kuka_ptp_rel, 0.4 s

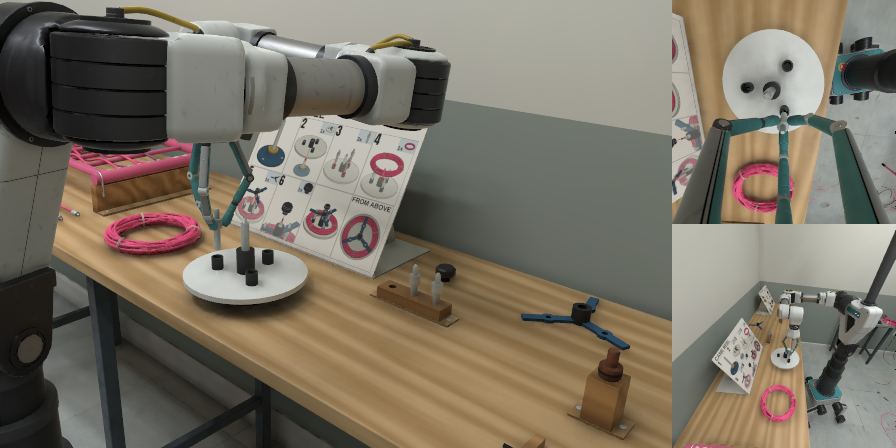R joints 87 25 -85 103 -94 94 118, 438 15 126, 0 0 -100, -77 64 0, 13, tips 0 -14 199, 10 6 199, -11 6 199. Torso joints 340. Camera -394 -666 522, 83 44 -35, 48 -88 2

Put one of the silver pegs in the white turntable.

PTP_REL {A1 -0.83, A2 -0.44, A3 -1.41, A4 1.33, A5 -2.85, A6 -0.97, A7 1.76}
GRIP(0.4)
SET_index({index_x 1.0, index_y 0.0, index_z 0.3})
